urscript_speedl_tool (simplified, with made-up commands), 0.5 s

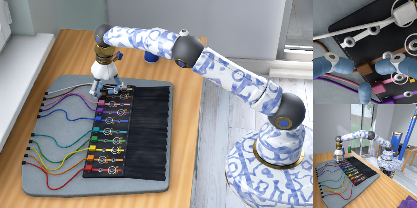R -210 1204 1422, -11 99 1, 45 6 -89, 31, tips 0 -24 133, 20 12 132, -21 12 132. Camera 1245, -1 66 75, 100 2 0

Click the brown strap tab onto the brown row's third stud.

speedl(in_tool([0.000, 0.001, 0.018, 0.00, 0.00, 0.00]), a=5)
rq_move(225)
set_thumb([0.000, 0.013, -0.001])
set_index([-0.012, -0.008, 0.001])
set_middle([0.014, -0.010, -0.001])
